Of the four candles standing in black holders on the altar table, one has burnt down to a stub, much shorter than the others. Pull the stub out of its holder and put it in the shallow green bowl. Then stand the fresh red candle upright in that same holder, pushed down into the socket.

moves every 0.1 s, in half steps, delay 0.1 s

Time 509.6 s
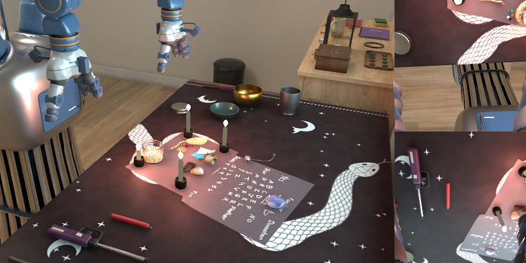C528 R431590455500600500536500593115t500428616i515570617m485570617e371488468 L480595544500600500464500407115t500572616i515429617m485429617e431493580

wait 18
L499500498500502500500i500501500m500501500
L493510488502512500500t500495500i500506500m500506500
L485520476502526500500t500488500i500512500m500512500
L479526464504542499500t500488500i500512500m500512500
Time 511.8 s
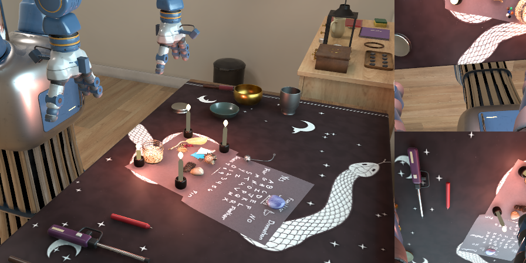C528 R431590455500600500536500593115t500428616i515570617m485570617e372489468 L478598541500600501455501411110t500567617i515435618m485435618e431494578

L475528457504556499500t500489499i500511499m500511499
L473526457504562499500t500490499i500511499m500511499
L476522462505562497500t500489500i500511500m500511500
L478520464505562497500t500488498i500512497m500512497
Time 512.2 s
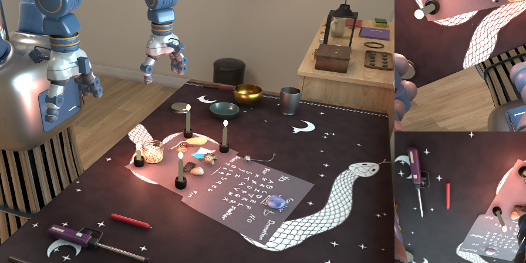C528 R431590455500600500536500593115t500428616i515570617m485570617e372489468 L473603532502600504421504439084t500554616i515448617m485448617e432497572

L477520466505562497500t500488496i500512495m500512495
L479518466505562497500t500488494i500512493m500512493
L479518466505562497500t500487493i500513494m500513494
L479518468503562495500t500488495i500513496m500513496
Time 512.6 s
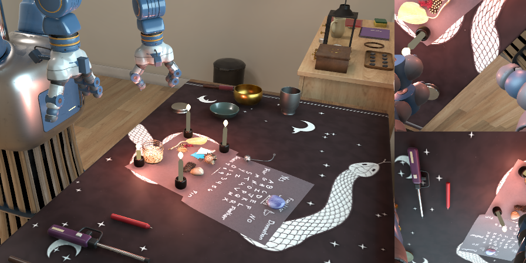C528 R431590455500600500536500593115t500428616i515570617m485570617e372489468 L468608525507600506402508482055t500540611i515462611m485462611e432500567

L478518470501562494500t500488497i500512498m500512498
L480518471501562494500t500489499i500510499m500510499e504510491
L481518469501560494500t500494499i500506499m500506499
L481520469501560496500t500494500i500505500m500505500
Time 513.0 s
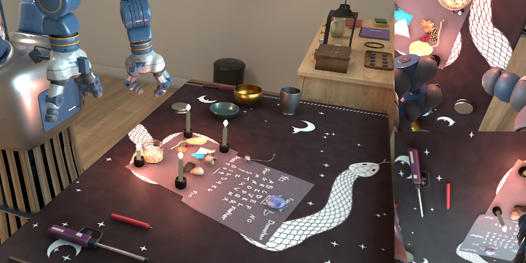C528 R431590455500600500536500593115t500428616i515570617m485570617e372488468 L464612518514599503405512529032t500528608i515474609m485474609e433502564

L481522469501562496500t500498499i500502500m500502500
L482522469499562494500t500494497i500504498m500504498
L481524469497562493500t500498499i500501499m500501499
L481526469497562493500t500496498i500504498m500504498
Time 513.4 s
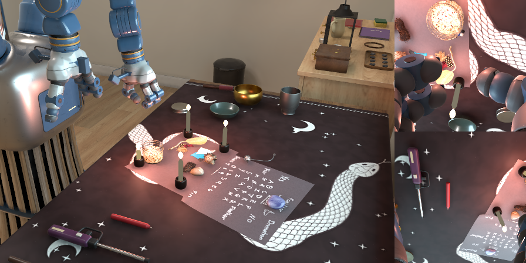C528 R431590455500600500536500593115t500428616i515570617m485570617e372488468 L460617511517598495429516569024t500524607i515477608m485477608e433505561

L481530467497562495500t500500501i500501501m500501501
L481536465497562495500t500499500i500501500m500501500
L483540465497558495500t500501501i500499501m500499501
L489538469497548497500t500501501
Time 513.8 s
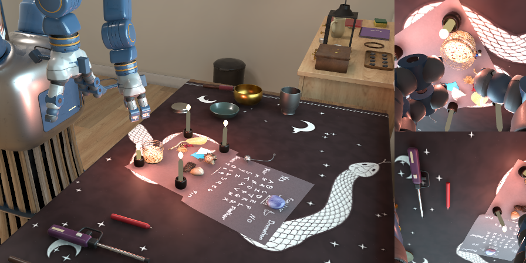C528 R431590455500600500536500593115t500428616i515570617m485570617e372488468 L456625503516598485469519593023t500523607i515478609m485478609e436511557

L491538475499536498500
L496542481498520500500
L500540484
L500524492
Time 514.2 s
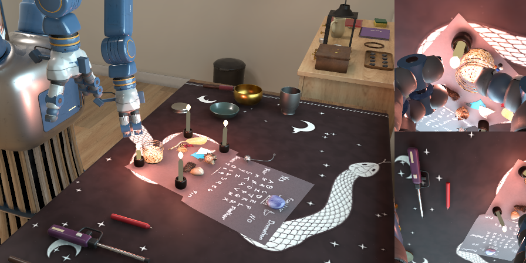C528 R431590455500600500536500593115t500428616i515570617m485570617e372488468 L455634499514597482486520597024t500524608i515477609m485477609e438519554

L499508498
R498498501
hold
hold
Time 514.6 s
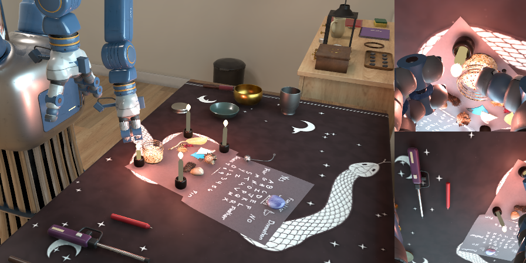C528 R431590455500600500536500593115t500428616i515570617m485570617e371488468 L455635498514597481485521597024t500524608i515477609m485477609e438520553

hold
L503516497500500498500
L508532494e507530489
L508540494
L508538494
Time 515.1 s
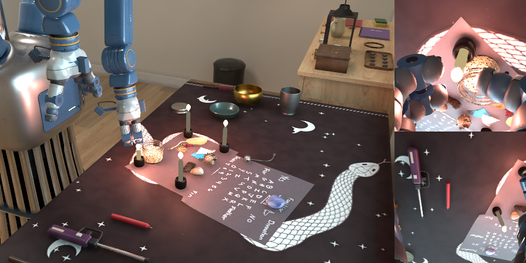C528 R431590455500600500536500593115t500428616i515570617m485570617e371488468 L456640497515597482485520597024t500524608i515477609m485477609e439525551

L505532495
L503526497
L503520497
L503516497
